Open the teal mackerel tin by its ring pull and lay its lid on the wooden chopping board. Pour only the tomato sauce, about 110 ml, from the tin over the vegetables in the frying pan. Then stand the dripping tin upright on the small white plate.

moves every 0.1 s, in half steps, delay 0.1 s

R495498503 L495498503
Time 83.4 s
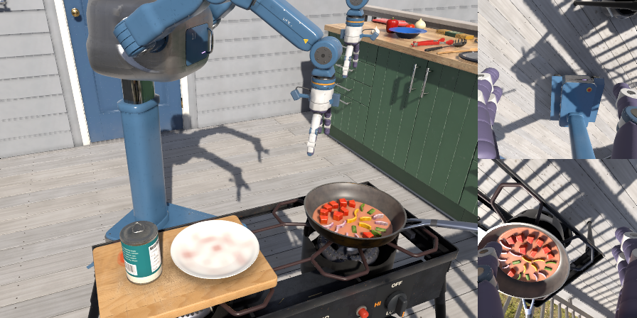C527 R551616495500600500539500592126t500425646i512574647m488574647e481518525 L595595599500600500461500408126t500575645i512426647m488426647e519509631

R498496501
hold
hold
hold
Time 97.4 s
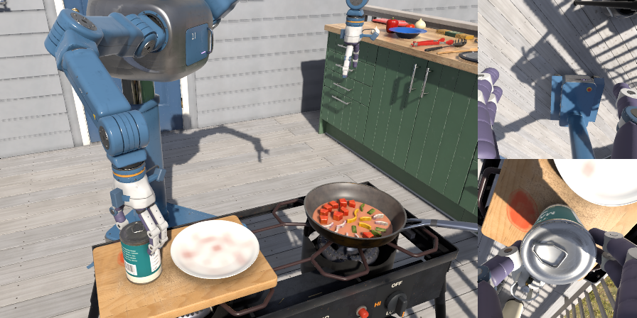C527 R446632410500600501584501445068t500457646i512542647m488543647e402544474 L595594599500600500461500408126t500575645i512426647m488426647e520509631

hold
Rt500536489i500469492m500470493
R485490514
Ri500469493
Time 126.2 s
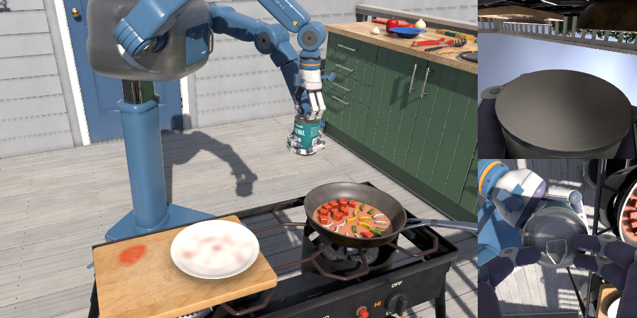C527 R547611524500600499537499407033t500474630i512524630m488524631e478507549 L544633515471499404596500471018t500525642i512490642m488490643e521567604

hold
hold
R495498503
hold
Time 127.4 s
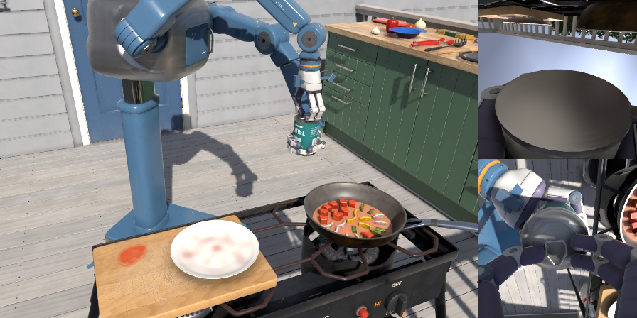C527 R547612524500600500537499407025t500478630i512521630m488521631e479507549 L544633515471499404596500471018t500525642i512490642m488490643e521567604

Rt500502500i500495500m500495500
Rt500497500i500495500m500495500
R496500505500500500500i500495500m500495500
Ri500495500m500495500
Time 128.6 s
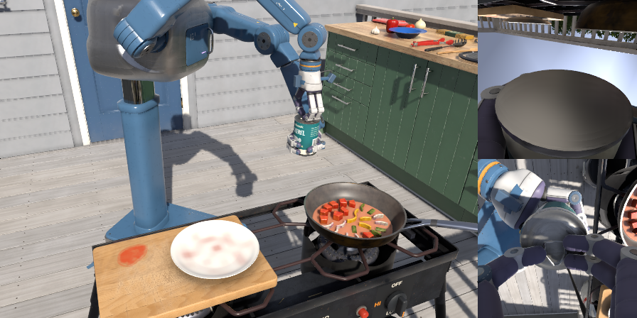C527 R547612524500600499537499407017t500480630i512514631m488514631e479507549 L544633515471498404596500471018t500524642i512490642m488490643e521568604

hold
hold
hold
hold
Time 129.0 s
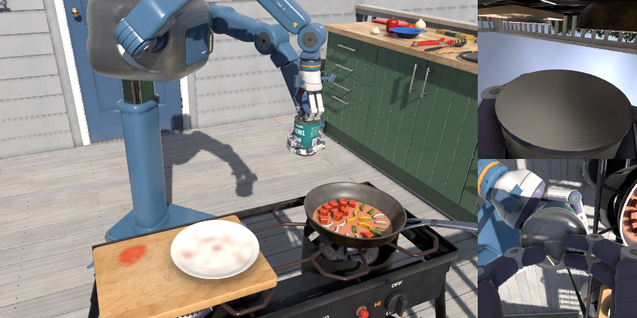C527 R547612524500600499537499407017t500480630i512514631m488514631e479507549 L544633515471498404596500471018t500524642i512490642m488490643e521568604

R495498503
R495496503
R494494506
R494494506
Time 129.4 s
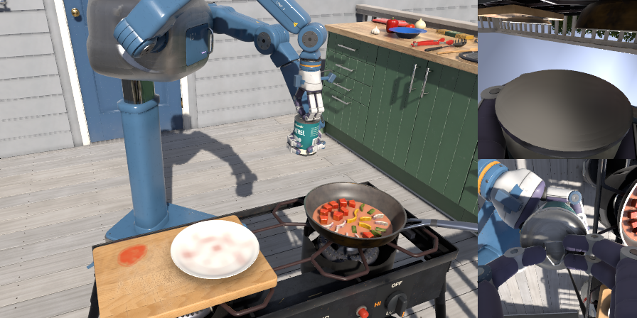C527 R547612524500600500537500407017t500480630i512514631m488514631e479507549 L544633515471498404596500471018t500524642i512490642m488490643e521568604

hold
R495494503
hold
R496492505
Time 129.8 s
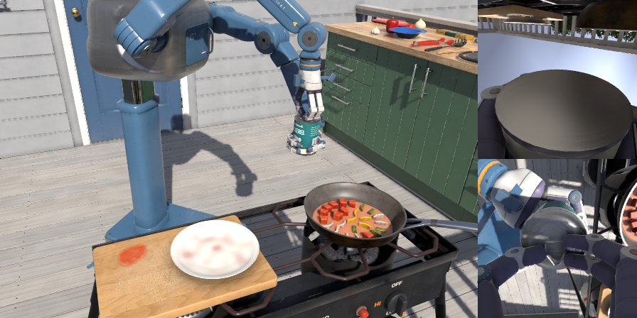C527 R547612524500600500537500407017t500480630i512514632m488514631e479507549 L544632515471499404596499471018t500524642i512490642m488490643e521567604

hold
hold
hold
hold
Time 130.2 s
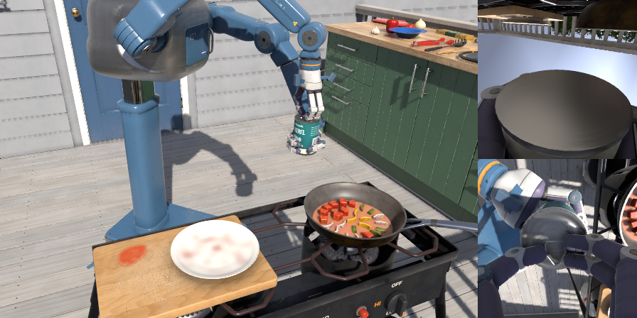C527 R547611524500600499537500407017t500480630i512514632m488514632e478507549 L544632515471499404596500471018t500524642i512490642m488490643e521567604

hold
hold
hold
hold
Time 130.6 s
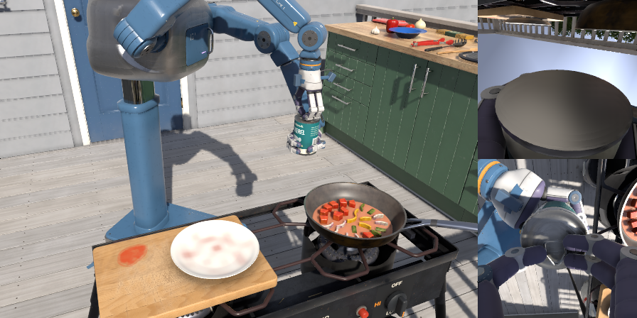C527 R547611524500600499537500407016t500480630i512514632m488514632e478507549 L544633515471499404596500471018t500524642i512490642m488490643e521567604

hold
hold
Rm500481488
hold
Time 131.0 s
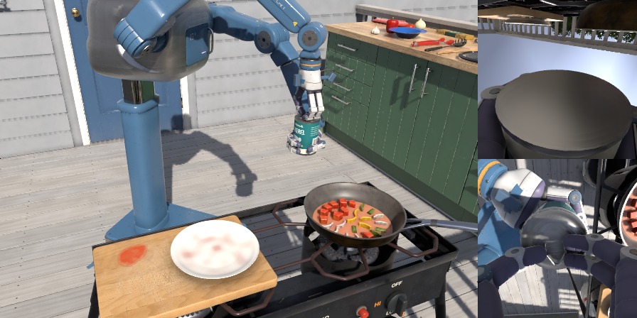C527 R547612524500600500537500407016t500480630i512514632m488514632e478507549 L544633515471499404596500471018t500524642i512490642m488490643e521567604

hold
hold
hold
hold
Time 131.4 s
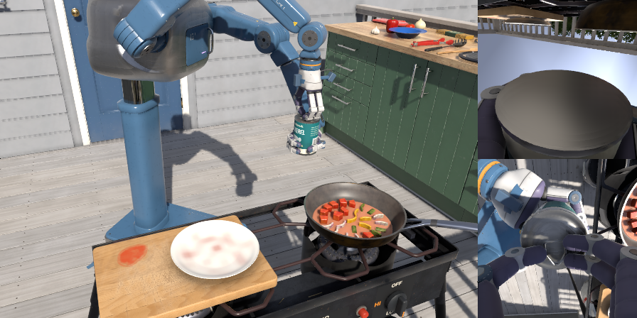C527 R547611524500600500537500407016t500480630i512514632m488514632e478507549 L544633515471499404596500471018t500524642i512490642m488490643e521567604

hold
hold
hold
hold
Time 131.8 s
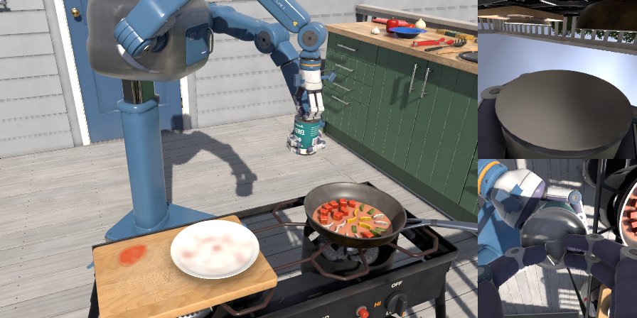C527 R547612524500600500537500407016t500480630i512514632m488514632e478507549 L544633515471499404596500471018t500524642i512490642m488490643e521567604

hold
hold
hold
hold
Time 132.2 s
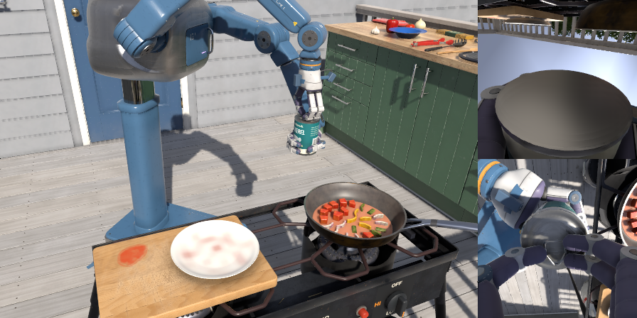C527 R547612524500600500537500407016t500480630i512514632m488514632e478507549 L544633515471499404596500471018t500524642i512490642m488490643e521567604

hold
hold
hold
hold
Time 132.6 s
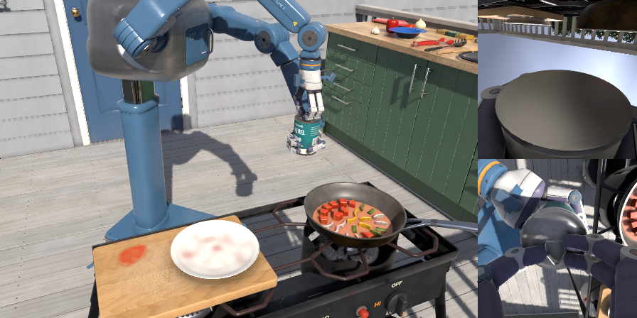C527 R547612524500600500537500407016t500480630i512514632m488514632e478507549 L544633515471499404596500471018t500524642i512490642m488490643e521567604

hold
hold
hold
hold
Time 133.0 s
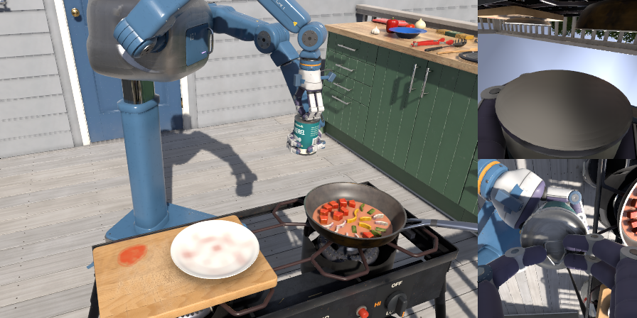C527 R547612524500600500537500407016t500480630i512514632m488514632e478507549 L544633515471499404596500471018t500524642i512490642m488490643e521567604

hold
hold
hold
hold
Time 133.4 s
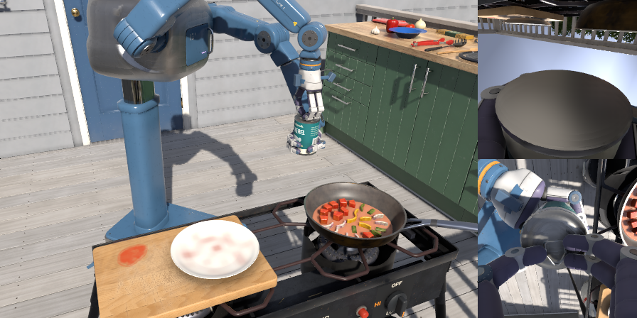C527 R547612524500600500537500407016t500480630i512514632m488514632e478507549 L544633515471499404596500471018t500524642i512490642m488490643e521567604

hold
hold
hold
hold
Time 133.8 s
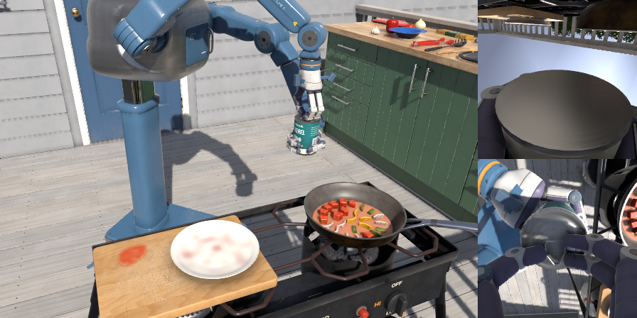C527 R547612524500600500537500407016t500480630i512514632m488514632e478507549 L544633515471499404596500471018t500524642i512490642m488490643e521567604

hold
hold
hold
R496490505
